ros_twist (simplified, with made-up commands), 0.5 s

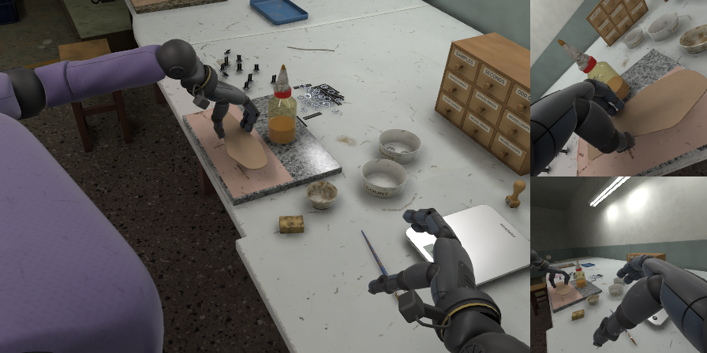R 574 -229 194, 5 81 -58, 92 19 35, 83, tips 17 -11 104, 26 92 107, 7 92 107. L 690 260 75, 0 0 -100, -98 18 0, 42, tips 16 -12 106, 26 -70 107, 7 -70 107. Camera 181 -433 666, 50 58 -64, 76 -65 0

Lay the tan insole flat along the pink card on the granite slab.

right_twist: {linear: {x: 0.000, y: 0.000, z: 0.000}, angular: {x: 0.00, y: 0.00, z: 0.00}}
right_gripper: {position: 0.083}
right_thumb: {thumb_x: 0.000, thumb_y: 0.000, thumb_z: 0.000}
right_index: {index_x: 0.000, index_y: 0.000, index_z: 0.000}
right_middle: {middle_x: 0.000, middle_y: 0.000, middle_z: 0.000}
left_twist: {linear: {x: 0.025, y: 0.057, z: -0.049}, angular: {x: 0.00, y: 0.01, z: -0.02}}
left_gripper: {position: 0.027}
left_thumb: {thumb_x: 0.000, thumb_y: 0.000, thumb_z: 0.000}
left_index: {index_x: 0.000, index_y: 0.000, index_z: 0.000}
left_middle: {middle_x: 0.000, middle_y: 0.000, middle_z: 0.000}
